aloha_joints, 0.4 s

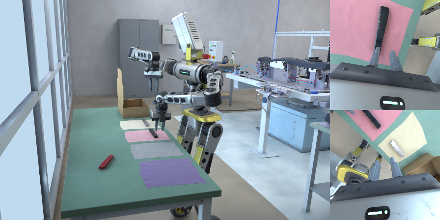R joints 111 29 -89 122 -68 89 -131, 303 -62 253, 0 0 -100, 70 -71 0, 29. L joints 70 51 -86 114 86 -71 -44, 369 129 56, -8 -30 -95, -97 26 0, 28. Torso joints 455. Base. Camera 1180 1539 580, -50 -83 -25, -86 51 2
[1.214, 0.883, -1.505, 1.986, 1.498, -1.236, -0.770, 0.26, 1.945, 0.514, -1.561, 2.138, -1.189, 1.560, -2.294, 0.26, 0.455, 0.000, 0.000, 0.000]

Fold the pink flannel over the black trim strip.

[1.228, 0.870, -1.550, 2.047, 1.392, -1.288, -0.667, 0.26, 1.819, 0.360, -1.682, 2.119, -1.382, 1.438, -2.387, 0.26, 0.455, 0.000, 0.000, -0.001]
